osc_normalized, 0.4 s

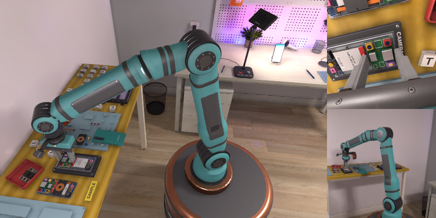R 609 369 38, 0 0 -100, 98 19 0, 46. Camera 63 769 809, 24 -70 -67, -95 -32 0

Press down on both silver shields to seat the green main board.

[0.000, 0.003, 0.011, -0.003, 0.003, 0.000, 0.70]
